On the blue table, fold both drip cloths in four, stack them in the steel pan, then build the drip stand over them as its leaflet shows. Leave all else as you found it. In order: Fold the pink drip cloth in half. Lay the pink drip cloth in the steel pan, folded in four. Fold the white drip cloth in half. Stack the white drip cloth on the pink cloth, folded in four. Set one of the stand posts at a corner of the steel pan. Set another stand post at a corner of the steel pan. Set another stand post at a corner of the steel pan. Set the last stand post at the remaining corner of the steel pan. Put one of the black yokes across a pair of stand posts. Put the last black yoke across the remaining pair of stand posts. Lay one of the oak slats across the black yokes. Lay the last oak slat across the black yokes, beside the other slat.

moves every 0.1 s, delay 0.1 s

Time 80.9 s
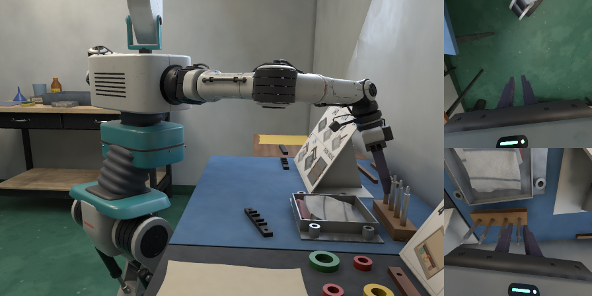C513 R611577464532594488536500593021e528508430 L430565630495597524402500482019e364487640

hold
hold
hold
hold
hold
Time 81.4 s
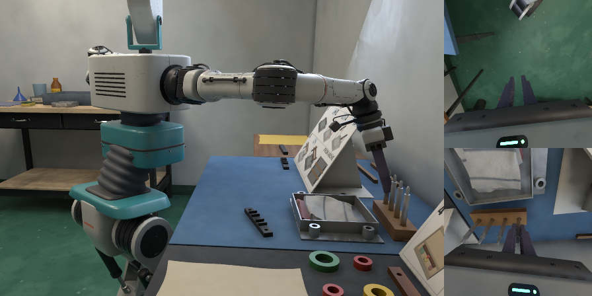C513 R611577464532594488536500593011e528508430 L430565630495597524402500482019e364487640

R501491500
R500481500
R497475500
R492473501500498500500
R479478505500494500500
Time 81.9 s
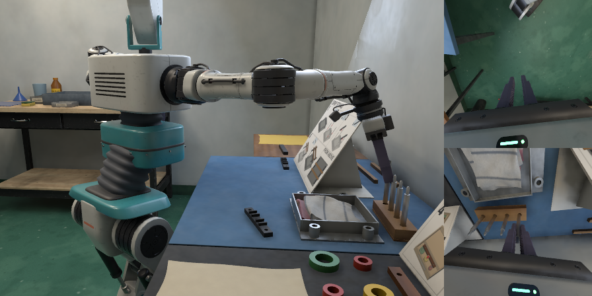C513 R610567464532594488535500594011e527507429 L430565630495597524402500482019e364487640

R466486510500493500500e479501486
R462492518500497500500
R466497526500503501500
R474500533500506501500
R483502535500506501500
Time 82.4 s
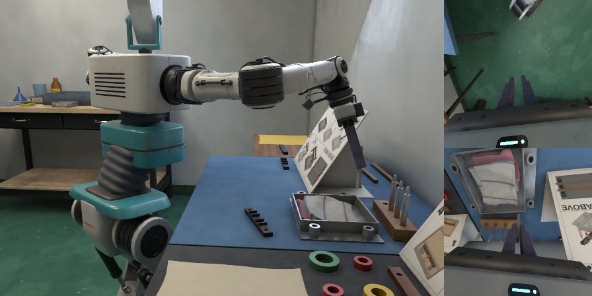C513 R592563475533594488533500594011e522507426 L430565630495597524402500482019e364487640

R491508523
R497513509
R499510502
hold
hold
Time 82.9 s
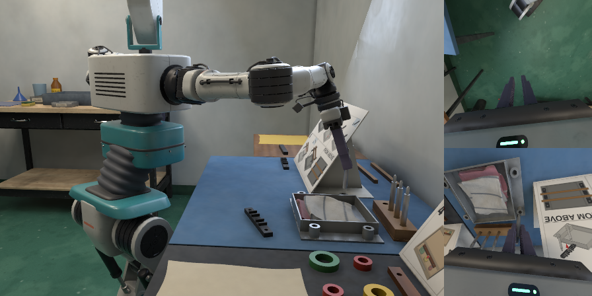C513 R590567481532594488536500593011e525507428 L430565630495597524402500482019e364487640

hold
R500503501
R500507501
R500508502
R500508501
R500509501
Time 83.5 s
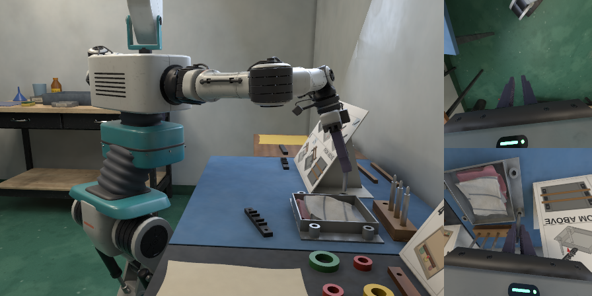C513 R590570482532594488536500593011e526507428 L430565630495597524402500482019e364487640

R500510500
R500511500
R500511500e500504499
R500511500
R500509500
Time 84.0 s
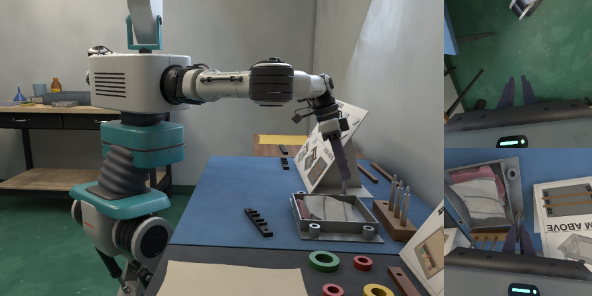C513 R590576482532594488536500593011e526508428 L430565630495597524402500482019e364487640

R500506500
hold
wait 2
R500500500500500500517
hold
hold
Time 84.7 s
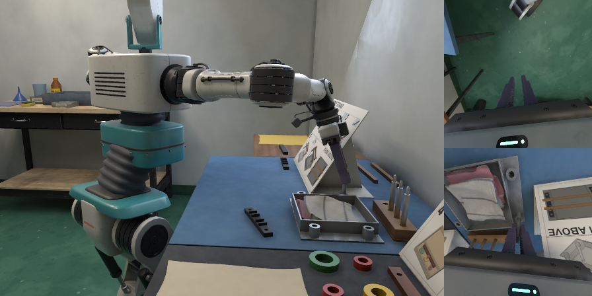C513 R590578482532594488536500593011e526507428 L430565630495597524402500482019e364487640

hold
hold
hold
R497495501
R491486503
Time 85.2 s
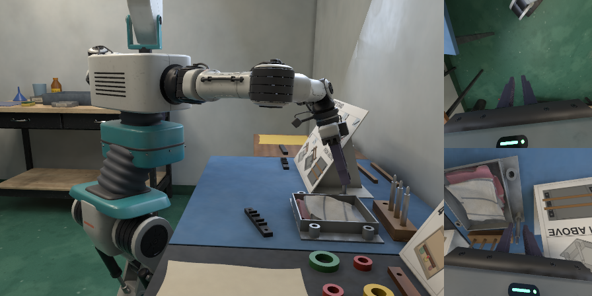C513 R589577482532594488536500593028e526507428 L431565630495597524402500482019e364487640

R486477504
R484469505
R489464496500499500500
R499463480500497500500
R510468467500497501500e483501490
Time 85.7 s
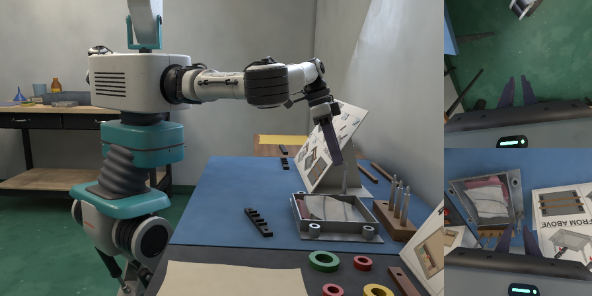C513 R584560480533594489534500594028e521507425 L430565630495597524402500482019e364487640

R518479459500498501500e484502491
R523489454499498500500e485502492
R524495452499497499500e486502493
R523500452500497500500
R523504452500497500500
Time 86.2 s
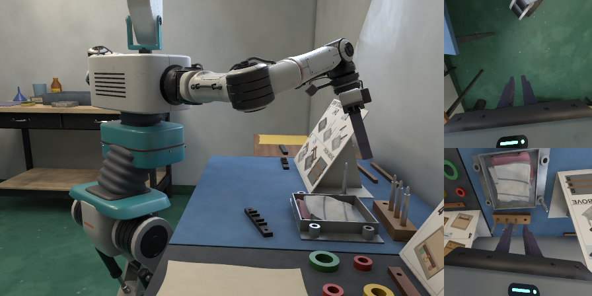C513 R596554455532594491529500596028e513508421 L430565630495597524402500482019e364487640

R522508453
R520511453499498499500e496503498
R517514460499497499500
R512515473
R506512485
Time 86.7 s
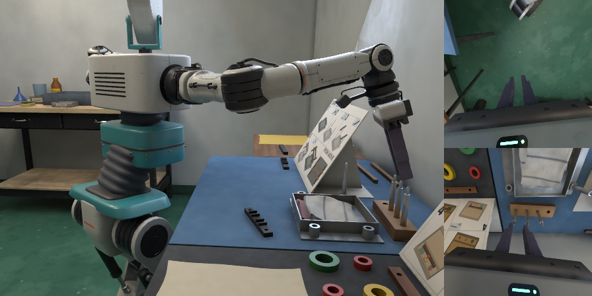C513 R606560433533594492525499597028e512509420 L430565630495597524402500482019e364487640

hold
R501501499
hold
hold
R500509500
R500519500
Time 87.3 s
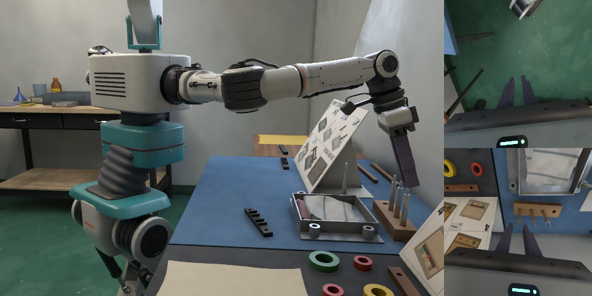C513 R606562432533594492525500597028e511509420 L430565630495597524402500482019e364487640

R501526499
R501528499e499506499
R500526500
R499520501
R499511500
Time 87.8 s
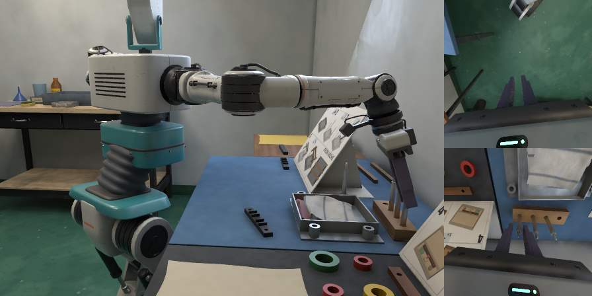C513 R606575431533594491525500597028e511510420 L430565630495597524402500482019e364488640

hold
hold
R500500500500500500472
hold
hold
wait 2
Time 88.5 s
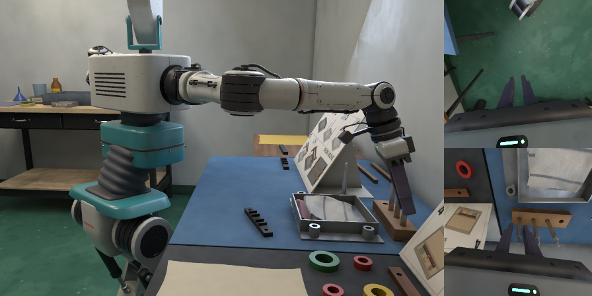C513 R606577431533594491525500597012e511510420 L430565630495597524402500482019e364487640

hold
hold
hold
hold
R500491500
R499481500
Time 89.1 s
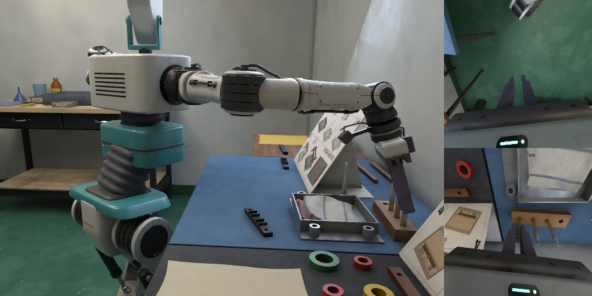C513 R606577431533594491525500597011e511510420 L430565630495597524402500482019e364487640

R495474500
R489472499e490500496
R475476496
R462483494
R458491494
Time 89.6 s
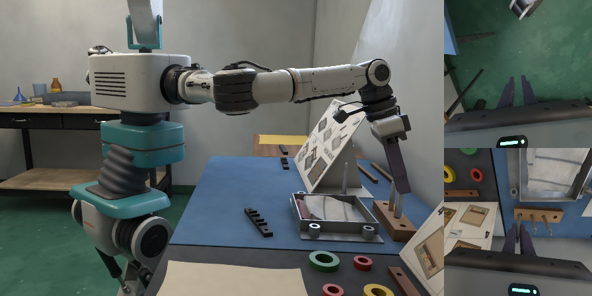C513 R598564430534594491525500597011e501509416 L431565630495597524402500482019e364487640

R462499495
R476509497e477506496
R491515499
R500512500
hold
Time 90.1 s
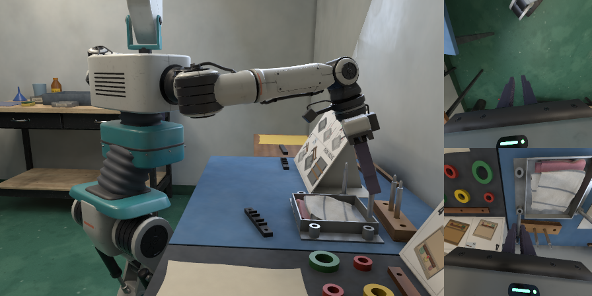C513 R585566428533594492525500597011e490511414 L430565630495597524402500482019e364487640

hold
hold
R500503500
R500507500
R500508501
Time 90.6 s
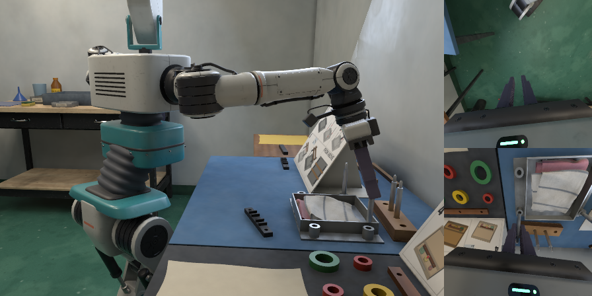C513 R585568428533594491525500597011e490511414 L430565630495597524402500482019e364487640

R500507501
R500509500500499500500
R500510500
R500511500
R500512500
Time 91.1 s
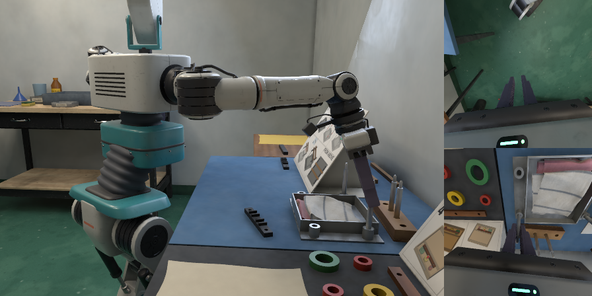C513 R585574428534594492524500597011e490511414 L430565630495597524402500482019e364487640

R500511500
R500509500e500504500
R500505500e500504500
Re500501500
hold
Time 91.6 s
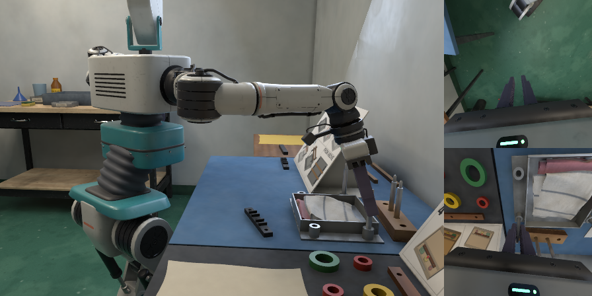C513 R585578428533594492524500597011e490513414 L430565630495597524402500482019e364488640

hold
R500500500500500500517
hold
hold
hold
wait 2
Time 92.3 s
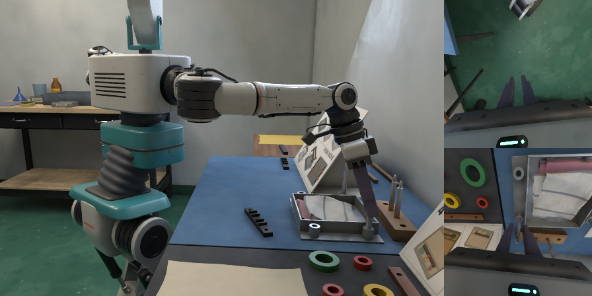C513 R585578428533594492524500597028e490513414 L430565630495597524402500482019e364488640

R499499500
R494492502
R489483503
R485474504500501500500e488496499
R485469506500502500500e491496499
R495464511500504500500e504491500 Le500500500
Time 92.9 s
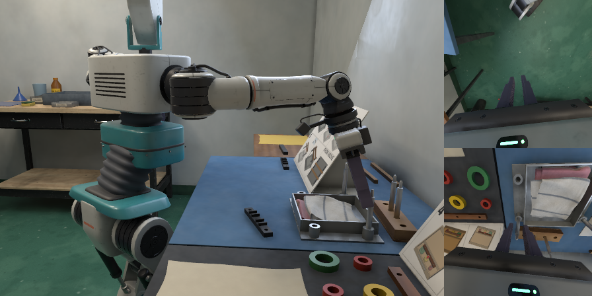C513 R580569430534594491525500597028e485511414 L430565630495597524402500482019e364487640

R509462516500504501500e521487502
R525470520500504501500e538488505
R536482522500505500500e548492509
R542494524500505500500e549495512
R543502526500505500500e547498515
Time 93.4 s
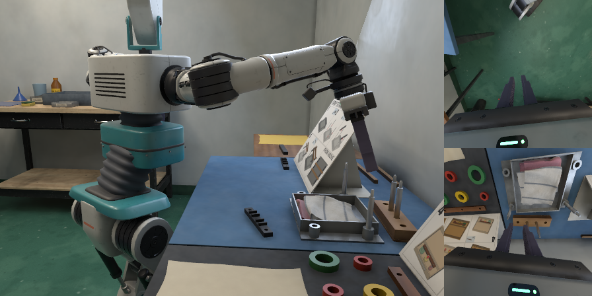C513 R590553440532594489533500594028e505505418 L430565630495597524402500482019e364487640

R540509526500505499500e545501518
R537514524500504499500
R527517518500503499500
R515516511500502499500
R506509505500501499500
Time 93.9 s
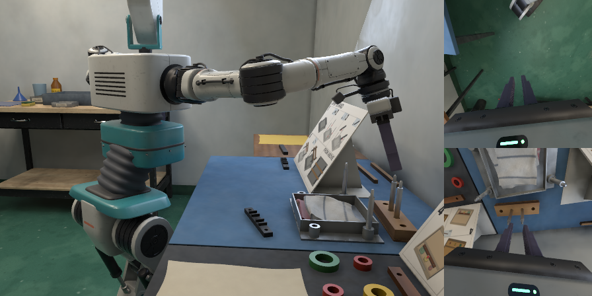C513 R609560452531594486540500591028e523506426 L431565630495597524402500482019e364487640

hold
hold
hold
R500509499
R499519499
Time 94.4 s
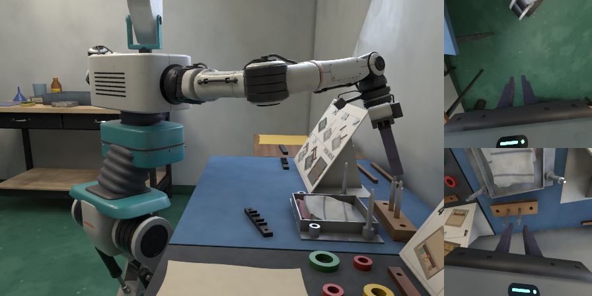C513 R610563453531594486541500591028e523506426 L430565630495597524402500482019e364487640

R499526499
R500528500
R500525500
R500520500
R500512500
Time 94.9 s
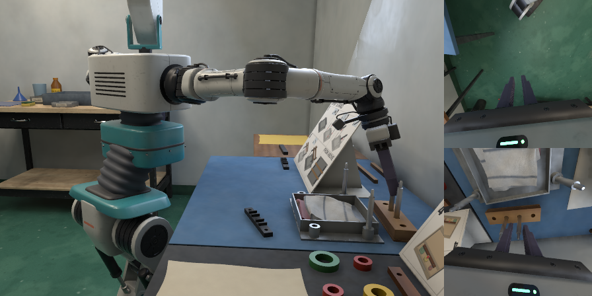C513 R610576452531594486541500591028e523505426 L430565630495597524402500482019e364487640

hold
hold
R500499500500500500472
hold
hold
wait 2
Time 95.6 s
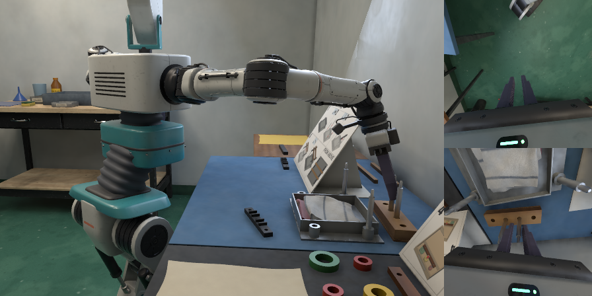C513 R610577453531594486541500591011e523505426 L430565630495597524402500482019e364487640

hold
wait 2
R500490500e499505499
R499479501e498502499
R493473504500501500500e497501498
R486472509500502500500e495499497
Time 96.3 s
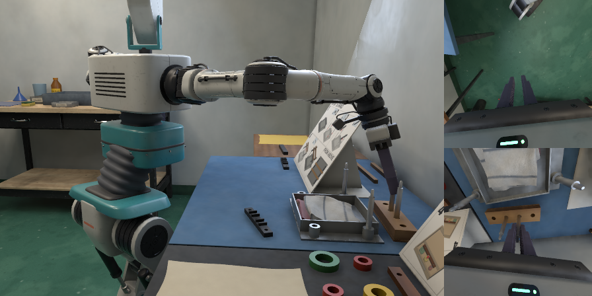C513 R609571453531594486541500591011e522506426 L430565630495597524402500482019e364488640

R474478517500503500500e491497495
R463487524500504501500e489497494
R458491527500504500500e490499495
R457492528500504501500e493501496
R457493527500504501500
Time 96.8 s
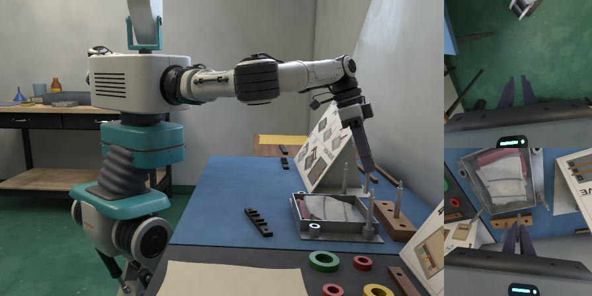C513 R591562464531593483547500588011e517505423 L430565630495597524402500482019e364487640

R458494528501504501500
R457494529501505501500
R457497528501505501500
R460505527500504501500e511503505
R464513524500503501500e513504507
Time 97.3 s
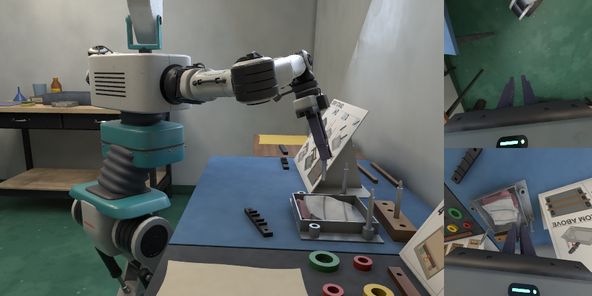C513 R568559479530594481554500584011e518505424 L430565630495597524402500482019e364487640

R477518515500503501500
R491519506
R498513502
hold
hold
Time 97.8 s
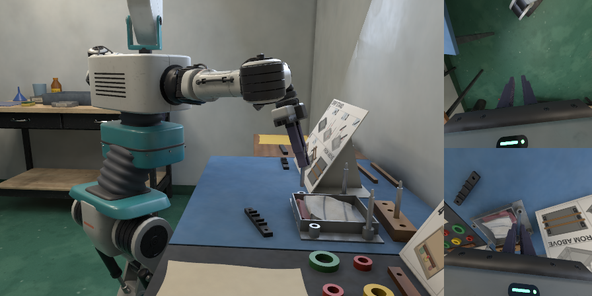C513 R560567484528594480557500582011e521505425 L430565630495597524402500482019e364488640

hold
R501504500
R501507500
R500508500
R500508500
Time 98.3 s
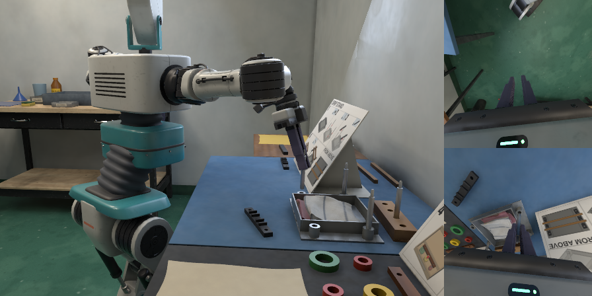C513 R560569484528594480557500582011e521505425 L430565630495597524402500482019e364488640

R500509500
R500510500
R500511500
R500512500
R500511500
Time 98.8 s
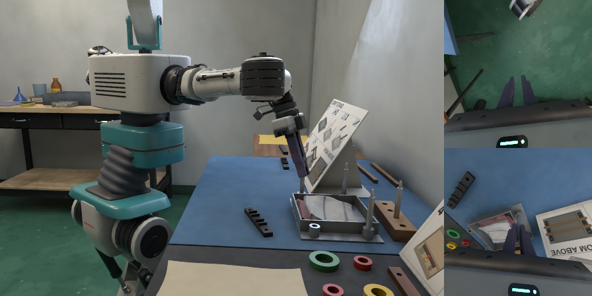C513 R560575484528594480557500582011e521504425 L430565630495597524402500482019e364488640

R500509500
R500505500
hold
hold
R500501500500500500517
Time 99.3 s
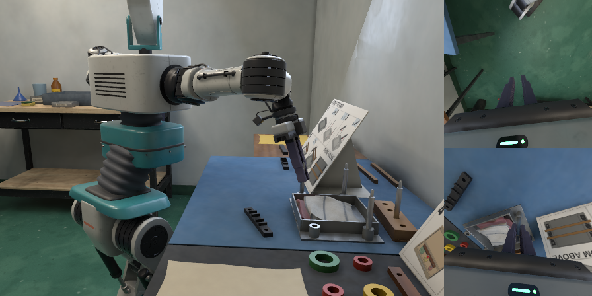C513 R560578484528594480557500582011e522504426 L430565630495597524402500482019e364488640

hold
hold
hold
hold
hold
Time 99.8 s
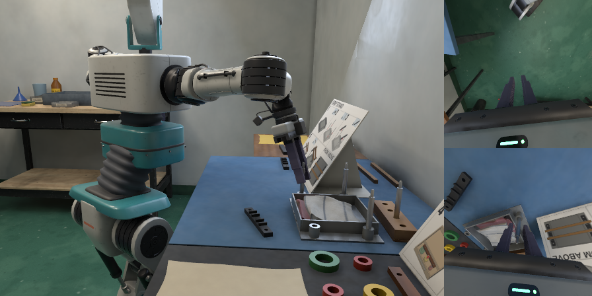C513 R560578484528594480557500582028e522504426 L430565630495597524402500482019e364488640

R498495502
R493486505
R489476508500501500500
R487468508500502500500e507507504
R496464500500504500500e504508502
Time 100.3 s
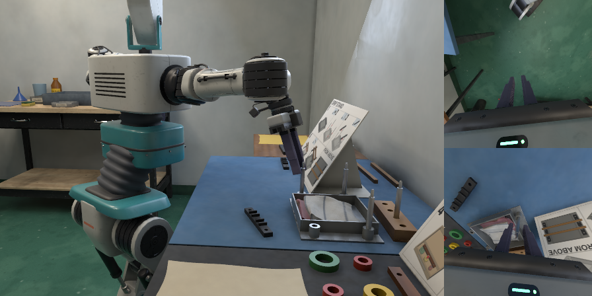C513 R556568487528594480558500582028e523505426 L430565630495597524402500482019e364488640

R512464487500506500500e497500499
R526470475500507501500e488488494
R535480468500507501500e484480493
R539488465499507500500e486481494
R540494464499507499500
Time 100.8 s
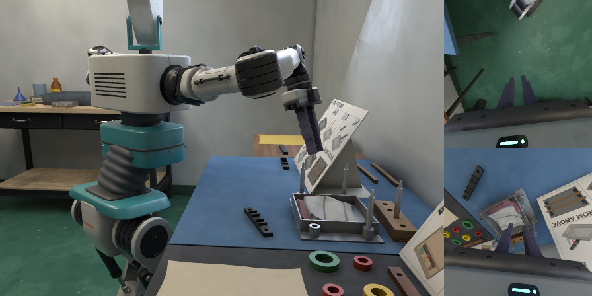C513 R570554474524594477568500574028e518500424 L430565630495597524402500482019e364487640

R541498464500507499500
R541501464500506499500
R541504464499506499500
R540506464499507499500
R540509464499507499500e512505506
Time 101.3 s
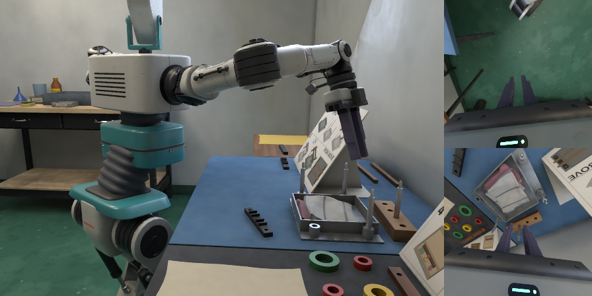C513 R592555455521594474577500564028e519498425 L430565630495597524402500482019e364488640

R539512465499507499500e514508507
R533514471499506499500e514506508
R524515480499504499500e510506506
R514511488499502499500e507505504
Re502501501
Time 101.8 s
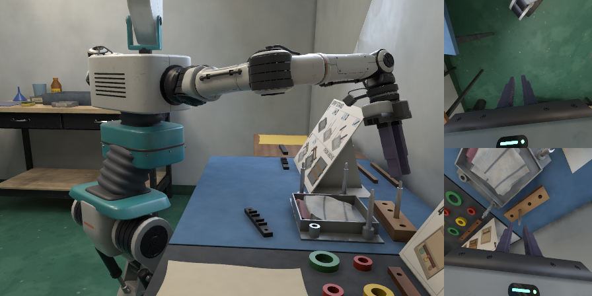C513 R607561441519594472582501557028e526501429 L430565630495597524402500482019e364488640

hold
R500500500
hold
R500506500
R500514500
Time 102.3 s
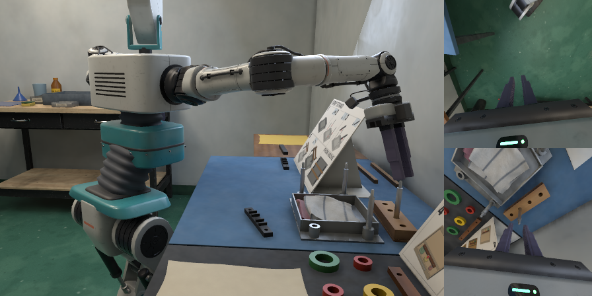C513 R607562441519594472582500557028e526501429 L430565630495597524402500482019e364487640

R500522500
R500528500
R500528501
R500524501
R500516500
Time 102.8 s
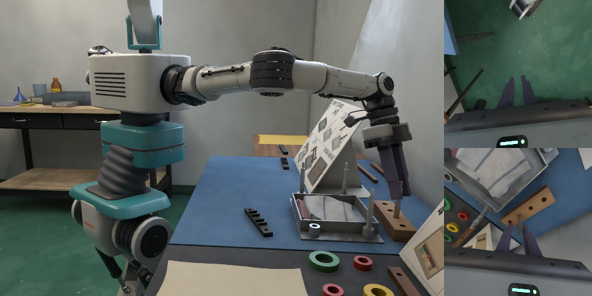C513 R607576441519594471582500557028e527501429 L430565630495597524402500482019e364487640

R500507500
hold
hold
R500499500500500500472
hold
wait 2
